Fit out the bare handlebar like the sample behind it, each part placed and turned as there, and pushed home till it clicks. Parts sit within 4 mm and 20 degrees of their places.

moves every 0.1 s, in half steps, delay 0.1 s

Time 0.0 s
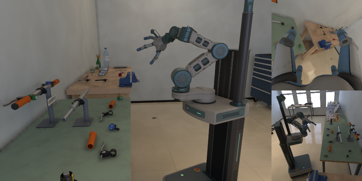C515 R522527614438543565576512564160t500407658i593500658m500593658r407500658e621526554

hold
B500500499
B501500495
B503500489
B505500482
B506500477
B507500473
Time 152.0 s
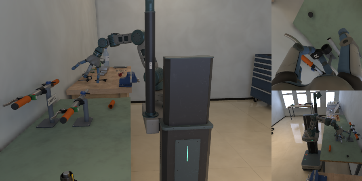C515 R408568608446584495514503401023t500480655i597500656m500522657r403500656e507504583

hold
R496514508
R489534518
R483552527498502500500
R481562529
R481568523
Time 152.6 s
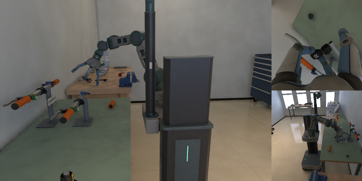C515 R406574611447584494514502401023t500480656i597500656m500522657r403500656e504506586

R483568513500502502500
R488554497
R495534486
R499516488
hold
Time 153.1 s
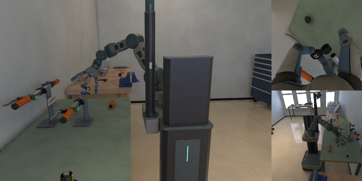C515 R402589613446584495513502401023t500480656i597500656m500522657r403500656e498510589

hold
hold
hold
R501498484500502500500
R503500468
R502498464502502500500
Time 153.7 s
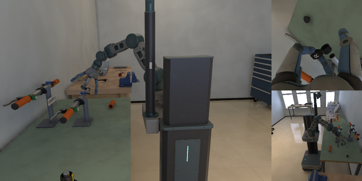C515 R402590611446584495512502401023t500480656i597500656m500522657r403500656e498509588

R503498474
R501500486
R498502490
R498502492
R500498494
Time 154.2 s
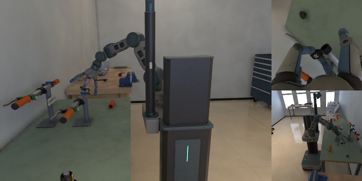C515 R402590605446584496511503401023t500479656i597500656m500522656r403500656e499508584

hold
hold
R500500498
hold
R500500496
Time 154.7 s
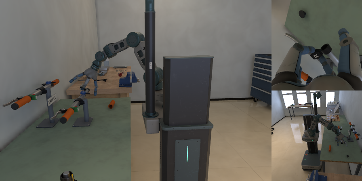C515 R402590605446584496511503401023t500479656i597500656m500522656r403500656e499508584

R501502480496504498500
R500502462494506496500
R500502452495506488500
R498504452499504480500
R496506450501500476500
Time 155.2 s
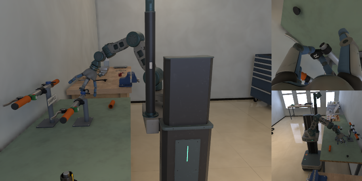C515 R403590598449586495508499400023t500479656i597500656m500522656r403500656e498507580

R496506450501500476500
R498506452501500476500
R498506454501500476500
R498508454501500476500
R498508454501500478500
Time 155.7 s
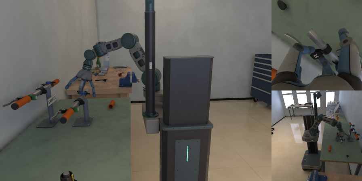C515 R402592585469595496508498400023t500479656i597500656m500522656r403500656e489509573

R500506456501500482500
R500504460501500486500
R500502462
R503500466
R503500476
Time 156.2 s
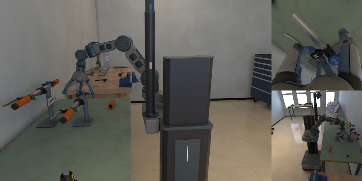C515 R402594574484599497507498400023t500479656i597500656m500521656r403500656e482513567

hold
R497498484m500450447
hold
R497500482t500529483m500458464
R499500468t500511496m500483491
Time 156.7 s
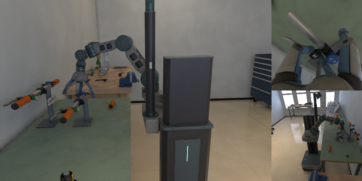C515 R402594573484599498505498400022t500477657i597500656m500518655r403500656e482512566

R498500452t500499500m500502500
R497500442498494498500t500499499m500506501
R495506440498494496500t500503498m500512503
R494512446498494492500t500509496i513500493m500513503r488500493
R494514450498492490500t500516495i515500491m500510502r485500492
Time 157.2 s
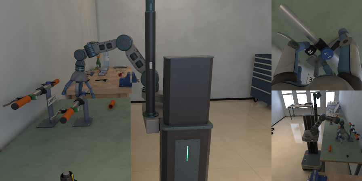C515 R403593567486599498504499400045t500455661i597500656m500520655r403500656e482511563

R492518456495492488500t500523494i515500491m500507502r481500488
R492518462496492490500t500530493i514500490m500504501r485500490
R490518464496492490500t500535492i512500491r489500492
R490518464495490488500t500538490i509500492r493500494
R490520464496490490500t500541488m500501500r496500496
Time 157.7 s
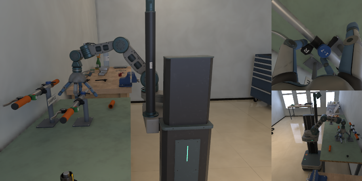C515 R403595565495600499502499400064t500447660i618500643m500530657r380500642e477515560

R490520464496490492500t500544487i503500497
R490516464t500546485
R490512466494488500500
R489508480494488504500t500543484
R490506490494488508500
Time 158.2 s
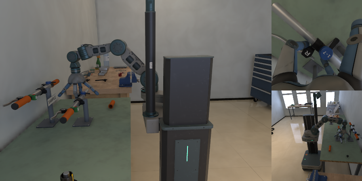C515 R404596567501600499501499400056t500456659i624500638m500531657r376500639e473518561

R489504486t500537484
hold
hold
hold
R489496470496490508500t500513495m500496500
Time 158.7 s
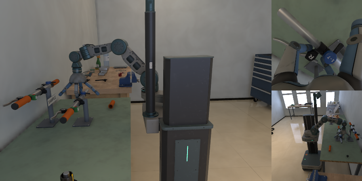C515 R403596570499600498503498400043t500469656i624500638m500531657r376500639e475517563

R491492474497488514500t500502499
R493488480497480518500t500499500m500496500
R494486490497474518500t500512496i498500502m500487494r501500501
R492488502497478512500t500531487i496500504m500467480r503500503
R490490504t500544475i493500506m500454462r506500506
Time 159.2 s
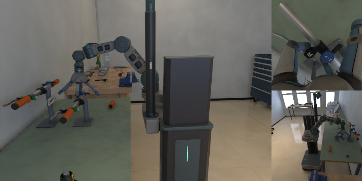C515 R404595569490599496512497401045t500461658i624500638m500525656r376500639e480513565

R492492498t500544472i493500505m500461464r507500506
Rt500538477i493500505m500469474r508500506
R492490490t500538476i493500505m500469473r507500506
Ri493500505r507500505
R492492490500494506500i493500505m500468471r507500505
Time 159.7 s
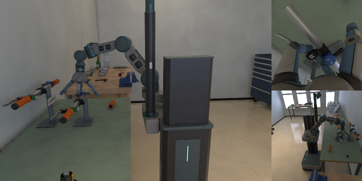C515 R404595571489599495515497401019t500471655i614500646m500509648r386500647e481513566

R492490490501494512500t500538476i493500505m500467470r504500503
R494488492499494516500i493500504
Ri492500504r499500500
R492490494500494508500i493500503m500467469
R494488496501492512500i494500503
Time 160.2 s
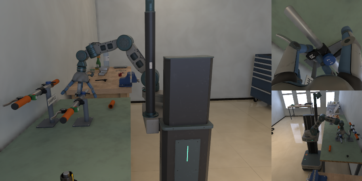C515 R404595571484599495514497401019t500471655i603500653m500509648r392500651e483512567

R494488502499492518500
R496486506499494522500
R496484510499494524500
R496486510499492520500
hold
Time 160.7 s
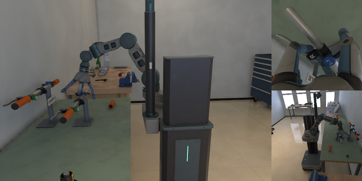C515 R404594571473596496513499401019t500472655i597500656m500511649r391500650e489508567

R496488506500488508500t500536477m500464467
R496488506
hold
Rm500463465
R496490508500490504500
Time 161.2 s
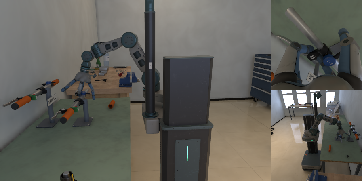C515 R404594572471596496513500401019t500473655i597500656m500512649r391500650e491508567

R496492510500492500500
R497494512500492498500
R497494514500492498500
R497496516500494498500t500534478
R497496518500496496500
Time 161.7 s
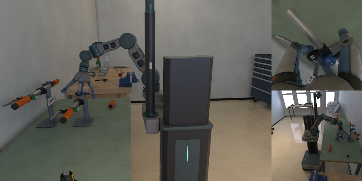C515 R404594572476597496512499401019t500474655i597500656m500512649r391500650e488509567

R497498518500498496500
R497500520500500496500t500533479m500462464
R497500520500500496500
R497502520500500494500m500461462
R499502518500500494500
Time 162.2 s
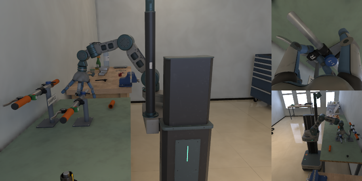C515 R404594573483598497510498400018t500474655i597500656m500512649r391500650e484511567

R499502516502500494500
hold
hold
hold
R500502500498500498500
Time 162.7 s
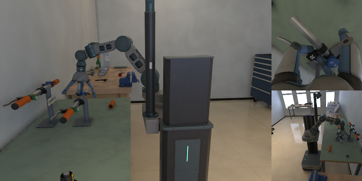C515 R404595575487599497508498400017t500475655i597500656m500511649r391500650e482513568

R500502492498504494500
R499502484498504492500
R499502476498504494500
R499502468
R498502460498498498500
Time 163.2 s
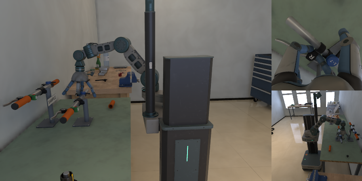C515 R404595574492600497502497400016t500473655i597500656m500508648r391500650e479515567

R496502462t500536476m500469471
R494500464t500538475m500472473
hold
hold
R495500474t500521490m500485488
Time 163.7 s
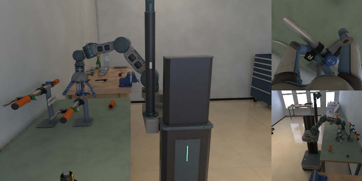C515 R404595573493600497499497400013t500471655i597500656m500504646r391500650e479515566

R493500480t500501500m500501500
Rt500498500m500502500
R493502482t500498500m500505501
R493504488t500498499i508500496m500518506r496500497
R494504492t500499500i515500492m500528510r493500495
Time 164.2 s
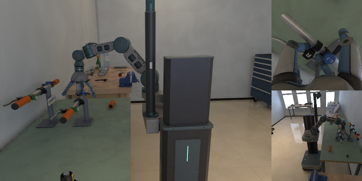C515 R404595571494600497501497400026t500461657i598500656m500506646r391500650e478515566

R496502496t500499500i515500491m500532510
Rt500501500i514500490m500522507r494500495
Ri513500490m500511504r494500495
R496500500i510500492m500501501r494500495
Rt500503500m500498500r494500494
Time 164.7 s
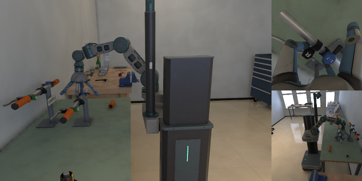C515 R404595571493600496503496400062t500458657i619500642m500539658r382500643e478515566

Ri503500497m500497500
R498500498t500503500i502500498r497500497
Rt500503500
hold
hold
Rt500503499
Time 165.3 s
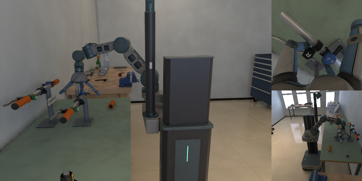C515 R404595571493600496503496400058t500459658i624500638m500536658r376500639e478515566

hold
Rt500503499
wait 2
R498498500t500501500m500494500
R498498504
R496500506t500501500m500494500
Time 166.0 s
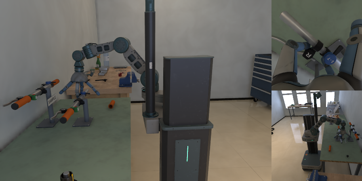C515 R404595571493600496503496400055t500459658i624500638m500533658r376500638e478515566

R496500510t500501500m500494500
R499500512t500500499m500494500
R501498512t500499500m500494500
R501498512t500499500m500494499
R501500512m500494499
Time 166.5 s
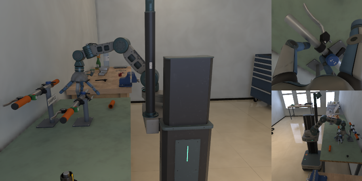C515 R404595574493600496503496400046t500459657i624500638m500525658r376500638e478515567

R500500510m500494500
R500500508m500495500
Rm500495500
R500500502m500495500
Rm500495500
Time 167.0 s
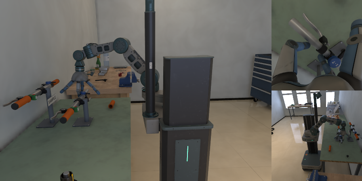C515 R403595576493600496503496400039t500459657i624500638m500517657r376500638e478516568

Rm500495500
Rm500495500
Rm500495500
Rm500495500
Rt500503499m500495497
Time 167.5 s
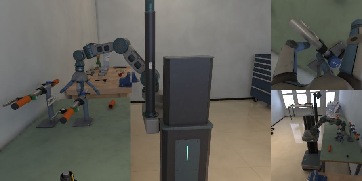C515 R403595576493600496503496400031t500459657i624500638m500510658r376500638e478516569

Rt500518495i498500502m500477485r502500502
Rt500504500i501500500m500498500r500500499
Rt500501502
Rt500499503
Rt500503501
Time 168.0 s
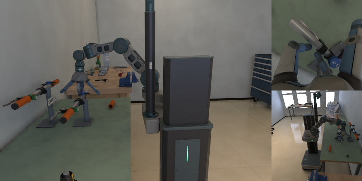C515 R403595576493600496503496400017t500466657i624500638m500503655r376500639e478516569

Rt500505500
Rt500506500m500501501
Rt500505500
Rt500505500
Rt500506500
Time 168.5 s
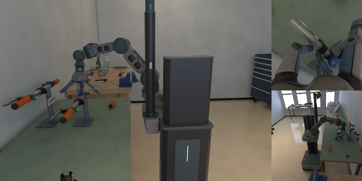C515 R403595576493600496503496400013t500474658i624500638m500506658r376500638e478516569

Rt500505500
Rt500506500
Rt500506500
Rt500506500
Rt500506500
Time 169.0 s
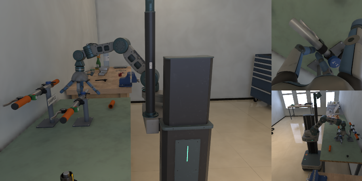C515 R403595576493600496503496400004t500483658i624500638m500506658r376500638e478516569

R502500500500500504500t500506500
R502498500500500508500t500506500
R504498500500500508500t500506500e516484493
R504498502500500508500t500506497m500492496
R502498500500500510500t500517489i496500504m500474482r504500503
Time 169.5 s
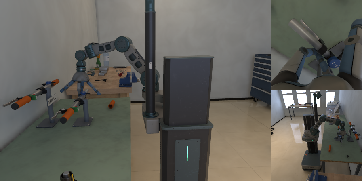C515 R404595576488599496504496400000t500491659i624500638m500507658r376500638e480514568

R502496502500502510500t500510494i493500506m500484491r507500506
R504496502500502510500t500504498i493500506m500494496
R504500500498500510500t500501499i493500505m500497498r507500505
R504498500498500510500i493500505m500497497r507500505
R504498500500500510500i494500505r507500505
